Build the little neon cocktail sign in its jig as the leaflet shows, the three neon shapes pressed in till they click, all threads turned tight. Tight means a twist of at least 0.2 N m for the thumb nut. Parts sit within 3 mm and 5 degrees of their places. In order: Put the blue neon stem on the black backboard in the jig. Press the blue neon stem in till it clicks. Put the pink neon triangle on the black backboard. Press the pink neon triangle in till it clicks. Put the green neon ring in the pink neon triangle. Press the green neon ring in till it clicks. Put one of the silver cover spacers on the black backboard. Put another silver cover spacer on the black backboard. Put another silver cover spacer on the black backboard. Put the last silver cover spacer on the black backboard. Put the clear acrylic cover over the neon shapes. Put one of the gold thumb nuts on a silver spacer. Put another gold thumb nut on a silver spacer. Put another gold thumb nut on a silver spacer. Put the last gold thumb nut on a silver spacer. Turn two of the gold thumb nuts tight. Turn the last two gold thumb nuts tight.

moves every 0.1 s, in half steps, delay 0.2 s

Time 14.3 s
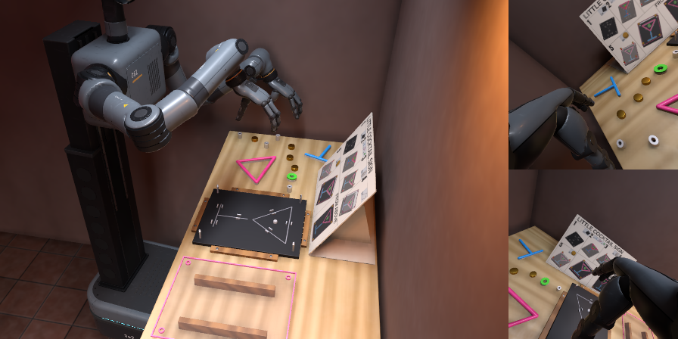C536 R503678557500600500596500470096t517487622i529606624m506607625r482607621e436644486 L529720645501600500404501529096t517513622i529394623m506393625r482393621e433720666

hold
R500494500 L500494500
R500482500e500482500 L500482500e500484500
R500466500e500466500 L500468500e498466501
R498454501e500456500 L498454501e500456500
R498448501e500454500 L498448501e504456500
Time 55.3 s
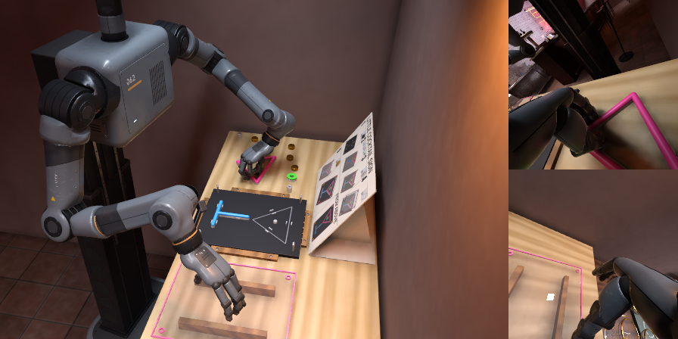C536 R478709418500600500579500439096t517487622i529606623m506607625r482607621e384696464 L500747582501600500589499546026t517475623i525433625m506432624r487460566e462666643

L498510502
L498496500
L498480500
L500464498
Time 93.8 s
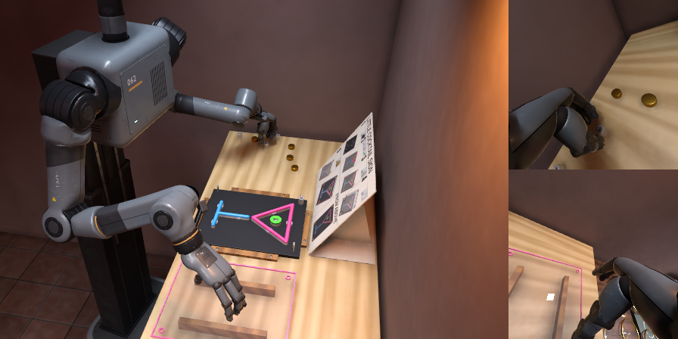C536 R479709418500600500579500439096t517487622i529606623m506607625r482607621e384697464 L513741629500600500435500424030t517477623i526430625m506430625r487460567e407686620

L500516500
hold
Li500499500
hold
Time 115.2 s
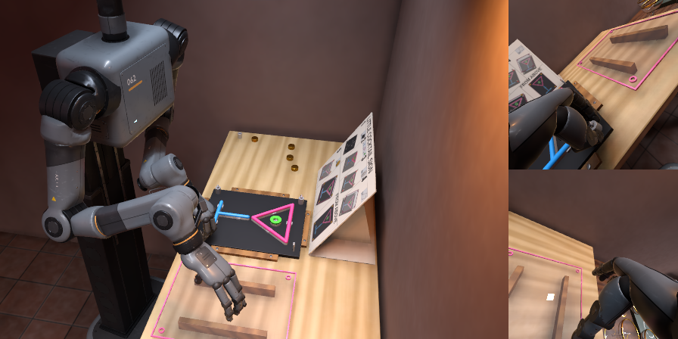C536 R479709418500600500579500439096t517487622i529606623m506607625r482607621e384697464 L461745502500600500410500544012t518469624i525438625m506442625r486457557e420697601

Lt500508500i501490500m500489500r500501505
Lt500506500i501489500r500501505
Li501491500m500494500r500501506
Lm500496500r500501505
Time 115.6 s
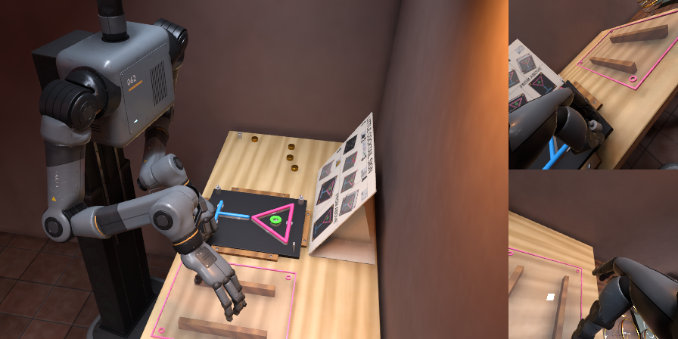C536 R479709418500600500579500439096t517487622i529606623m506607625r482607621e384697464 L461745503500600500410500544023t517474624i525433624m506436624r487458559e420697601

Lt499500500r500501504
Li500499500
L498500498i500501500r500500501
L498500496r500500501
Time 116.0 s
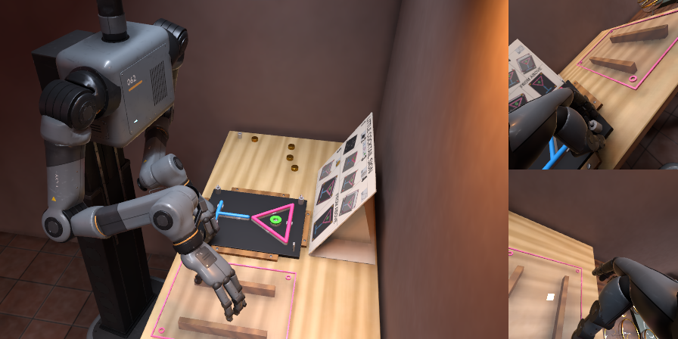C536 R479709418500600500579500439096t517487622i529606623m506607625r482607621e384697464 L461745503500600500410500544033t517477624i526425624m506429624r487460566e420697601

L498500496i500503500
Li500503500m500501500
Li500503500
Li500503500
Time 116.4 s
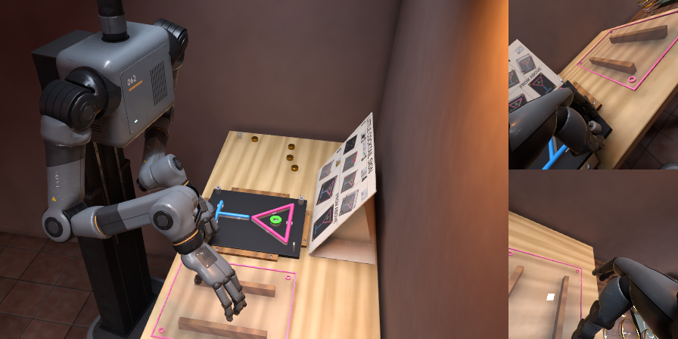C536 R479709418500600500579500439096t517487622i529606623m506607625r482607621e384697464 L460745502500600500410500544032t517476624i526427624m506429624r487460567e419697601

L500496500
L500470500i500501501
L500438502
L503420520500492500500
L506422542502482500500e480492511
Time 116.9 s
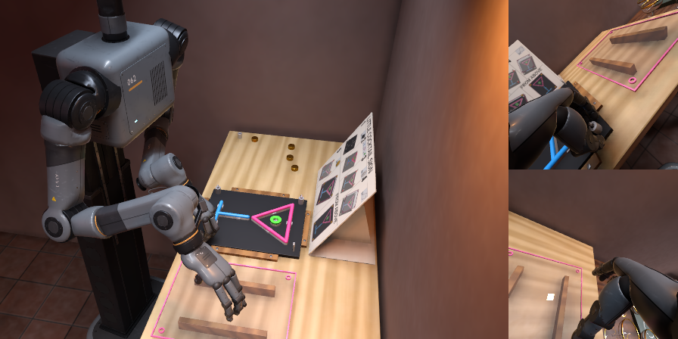C536 R479709418500600500579500439096t517487622i529606623m506607625r482607621e384697464 L460742502500600500410500544030t516476624i526430625m506430624r487460567e419697601

L513452566502474500500i500500499e477488529
L517484581500466500500
L518502591502462500500
L516504593502462500500
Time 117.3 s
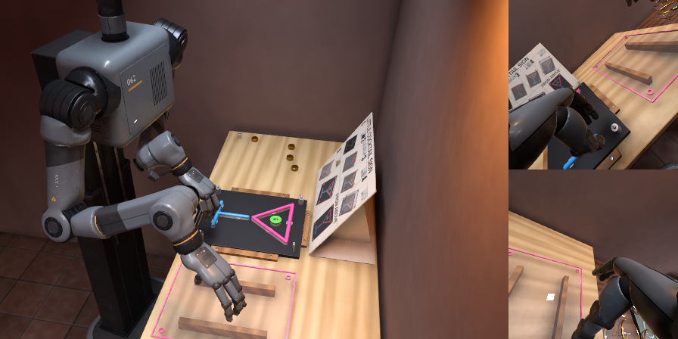C536 R479709418500600500579500439096t517487622i529606623m506607625r482607621e384697464 L462728510500600500406500533030t516477624i526430625m506430624r487460567e415695604

L516504591502462500500
L518504591502462500500
L518506591502462498500e476466543
L518506591502462498500
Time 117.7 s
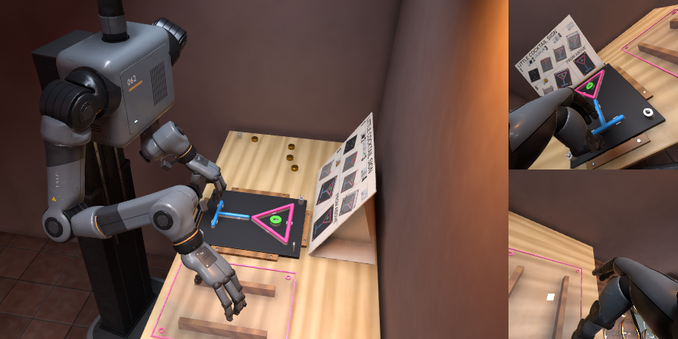C536 R479709418500600500579500439096t517487622i529606623m506607625r482607621e384697464 L465728529499600500400499506030t516476624i526430624m506430624r487460567e407689614

L518504591500462500500
L516504591500464500500
L515504589502464500500
L517504589502462500500e475470517
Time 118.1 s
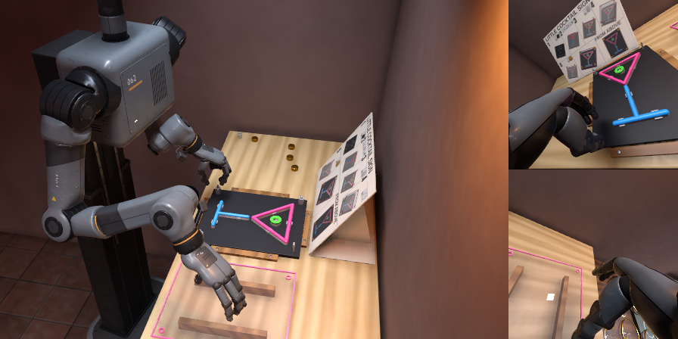C536 R479709418500600500579500439096t517487622i529606623m506607625r482607621e384697464 L469729549500600499402500478030t516476624i526430624m506430624r487460567e401681622

L517504589502462500500e477472515
L518504591502462500500e476474511
L518504591502462500500e476476503
L515504589502462500500e478480499
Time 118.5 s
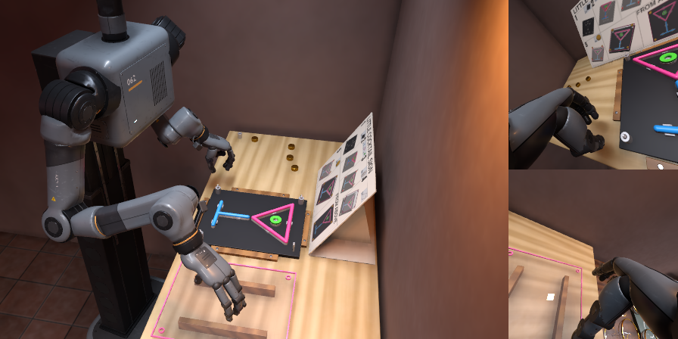C536 R479709418500600500579500439096t517487622i529606623m506607625r482607621e384697464 L474730571500600499414499449030t516476624i526430624m506430624r487460567e394672628

L515504589502462500500
L517504587502464500500
L517504587502464500500
L517504589502462500500e491504486
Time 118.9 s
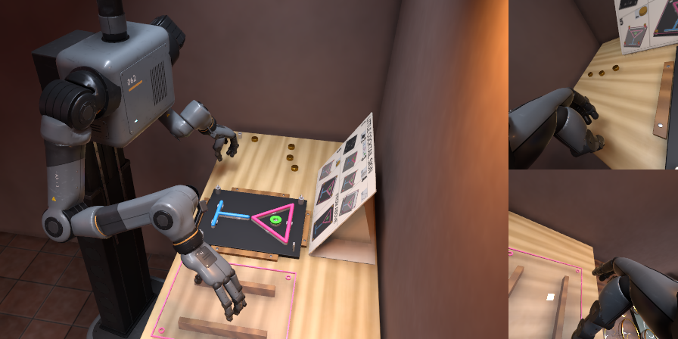C536 R479709418500600500579500439096t517487622i529606623m506607625r482607621e384697464 L477730588500600499429499430030t516476624i526430624m506430624r487460567e390669627

L517504589502462500500e500510488
L517504589502462500500e503516486
L517506589502462500500e507520484
L517506589502464500500e513524485
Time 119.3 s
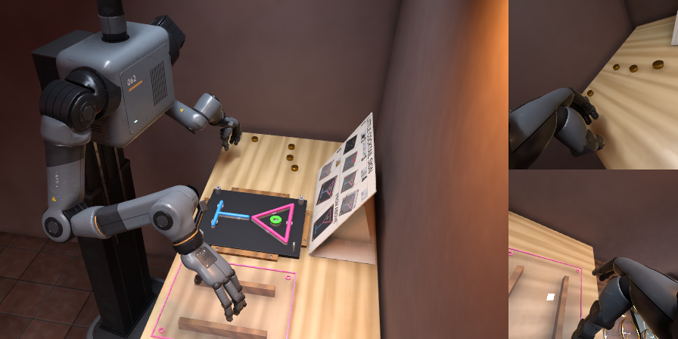C536 R479709418500600500579500439096t517487622i529606623m506607625r482607621e384697464 L481731607500600499451499413030t516476624i526430624m506430624r487460567e388669625

L517504587502464500500e522530487
L517504587502462500500e528532491
L517504587500464500500e534530495
L517504583500466500500e538530499
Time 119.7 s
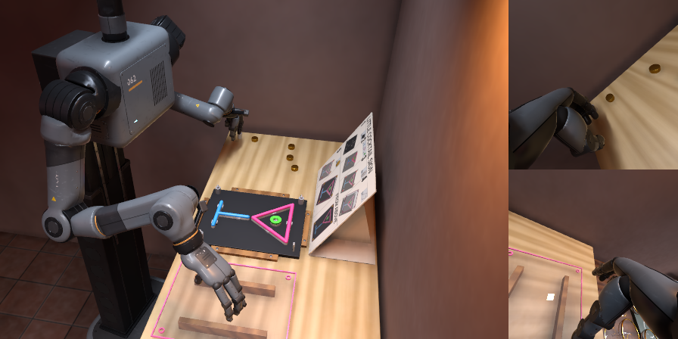C536 R479710418500600500579500439096t517487622i529606623m506607625r482607621e384697464 L484732627500600500476500403030t516476624i526430624m506430624r487460567e390674621

L515502569502470500500e536526501
L510500552502478500500
L505500528502488500500
hold
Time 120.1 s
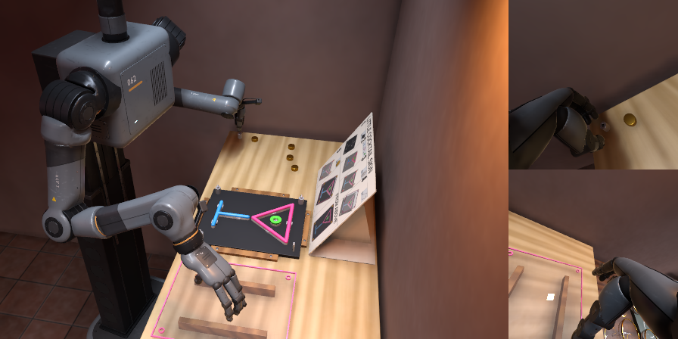C536 R479709418500600500579500439096t517487622i529606623m506607625r482607621e384697464 L488733644500600499502499400030t516476624i526430624m506430624r487460567e397680621

hold
hold
hold
L500526496
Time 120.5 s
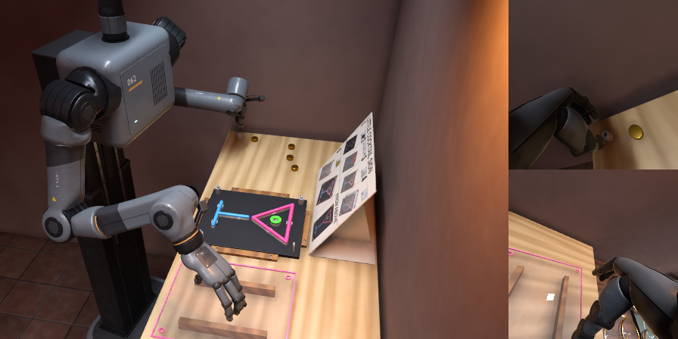C536 R479709418500600500579500439096t517487622i529606623m506607625r482607621e384697464 L489733648500600500507500400030t516476624i526430624m506430624r487460567e399681621

L498548490
L496556492
L498552496
L500542498e506502500
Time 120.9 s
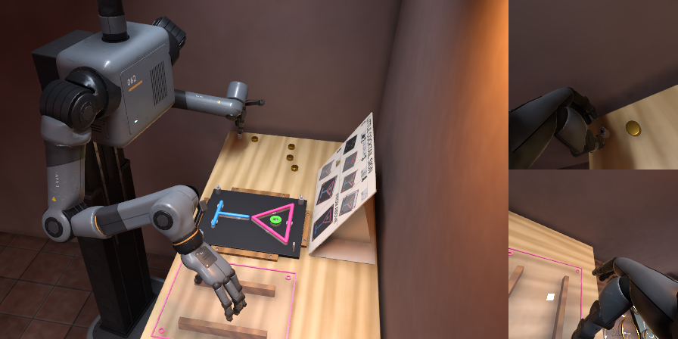C536 R479709418500600500579500439096t517487622i529606623m506607625r482607621e384697464 L488739646500600500507500400030t516476624i526430624m506430624r487460567e400682619

L500530498
L500514500
hold
Lt501500500
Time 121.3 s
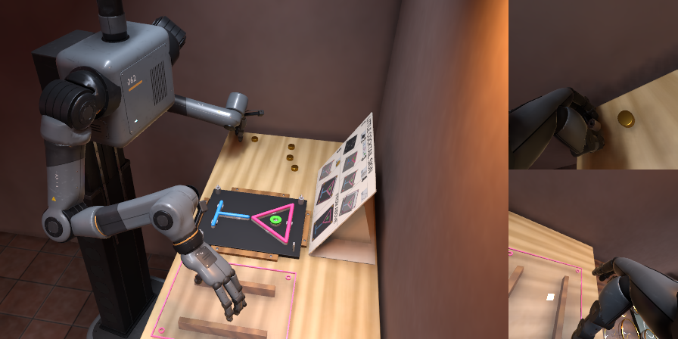C536 R479709418500600500579500439096t517487622i529606623m506607625r482607621e384697464 L488747646500600500507500400030t516476624i526430624m506430624r487460567e400683619

hold
Lt501497500i500502500m500502500
Lt500495500i500504500m500504500
Lm500504500
Lt500495500i500504500m500504500
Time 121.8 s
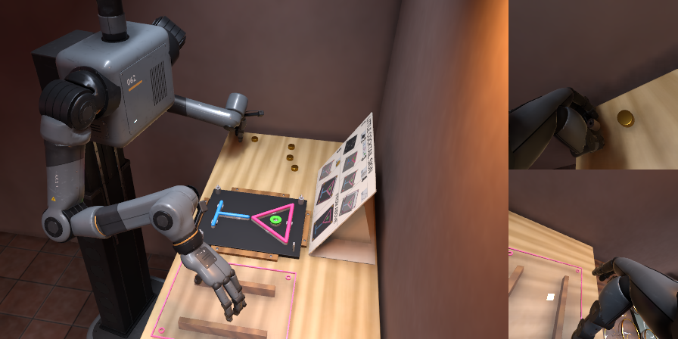C536 R479709418500600500579500439096t517487622i529606623m506607625r482607621e384697464 L488747646501600500507500400029t516476624i526430624m506431624r487460567e400683619

L498504502500500502500t501495500i500504500m500504500
Lt501494499i500504500m500504500
Lt500494499i500504500m500505500
Lt500493499i500504500m500505500
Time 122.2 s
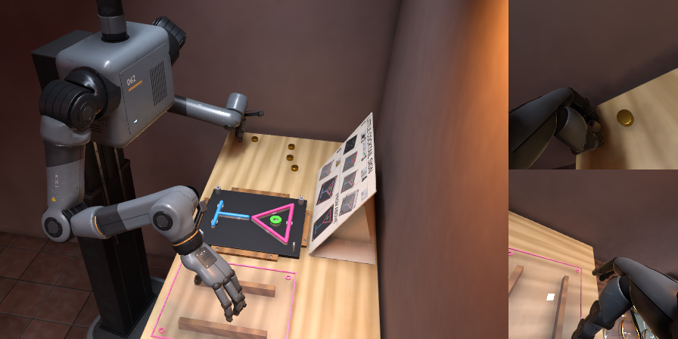C536 R479710417500600500579500439096t517487622i529606623m506607625r482607621e384697464 L488747646500600500507500400022t517474624i525436624m506436624r487460567e400683619

L500504504t500495500i500504500m500505500
L500504502t500496500i500504500m500505500
Lt500501500i500504500m500499500
Lt501497499i500500499m500501499
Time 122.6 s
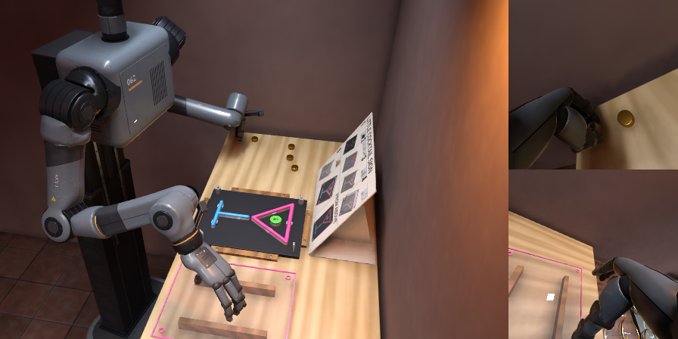C536 R479709418500600500579500439096t517487622i529606623m506607625r482607621e384697464 L488747646500600500507500400012t516469624i525440625m506442625r487460567e400683619

Lt501493498i500502499m500503498r500500499
Lt501489497i500503499m500505498r500500497
L500500502t501488497i500504499
L500476502r500500497
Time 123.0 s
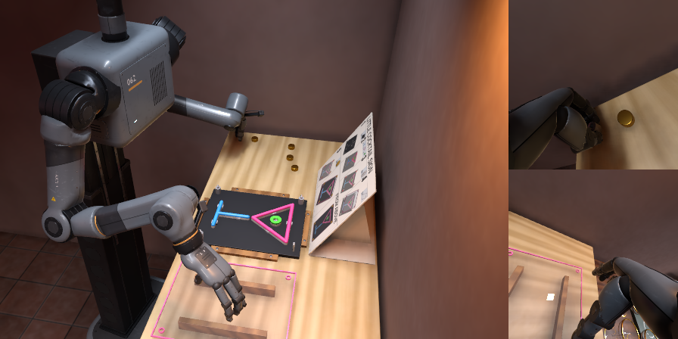C536 R479709418500600500579500439096t517487622i529606623m506607625r482607621e384697464 L488747646500600500507500400011t516469623i525440624m506442624r487460566e400683619

L500446502t501490497i500505498r500500497
L500428498m500505498r500500497
L502428490500504500500t501491498r500500497e492490512
L507438470500512500500
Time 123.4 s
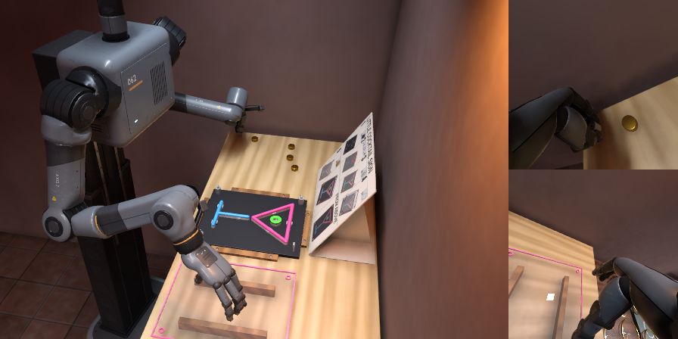C536 R479709418500600500579500439096t517487622i529606623m506607625r482607621e384697464 L488740646500600500507500400010t516467623i525440624m506442624r487460562e400682619

L514452447500520500500r500499497
L521474425500528500500
L525494409500536500500e508498512
L526502403500538500500r500499498e515500513
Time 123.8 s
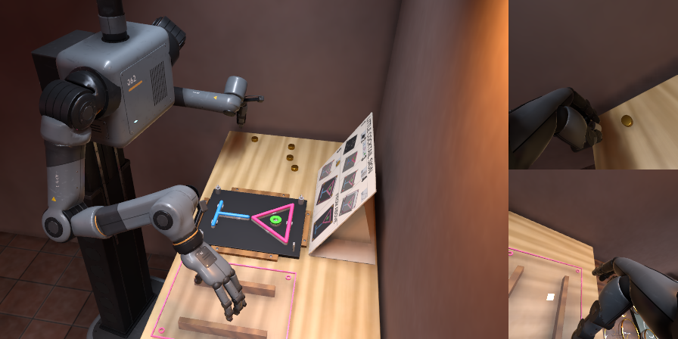C536 R479709418500600500579500439096t517487622i529606623m506607625r482607621e384697464 L490728638501600500496500400010t516467623i525441624m506442624r487459559e398681621

L526502403498538500500e522506511
L526502403498538500500e528510509
L526502403498538500500e532512507
L526502403498538500500e538516505
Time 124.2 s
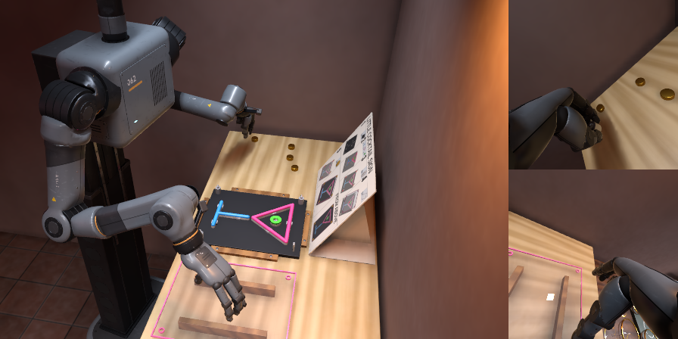C536 R479709418500600500579500439096t517487622i529606623m506607625r482607621e384697464 L496728617500600500469500405010t516467623i525441624m506442624r487458557e402681623

L526502403498538500500e542518502
L526502403498538500500e546520498
L526502403498538500500e550522494
L526502405500536500500e552522490
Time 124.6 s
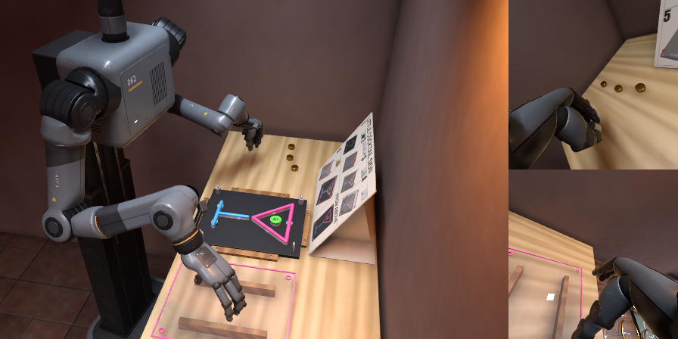C536 R479709418500600500579500439096t517487622i529606623m506607625r482607621e384697464 L502728593500600500440500420010t516467623i525441624m506442624r487458556e412686624

L526502403498536500500e553522486
L526502401498538500500e555522482
L524502403498538500500e555522480
L524502403498538500500
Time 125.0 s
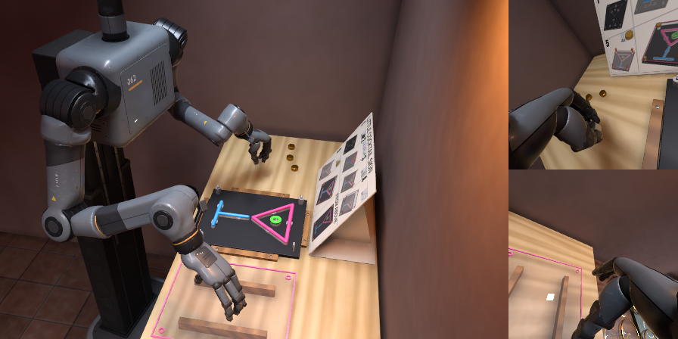C536 R479709418500600500579500439096t517487622i529606623m506607625r482607621e384696464 L507729575500600501423500436010t516467623i525441624m506442624r487458556e421689622

L526502403498538500500
L526502401498538500500
L526502401498538500500
L526500401498538500500e561510466
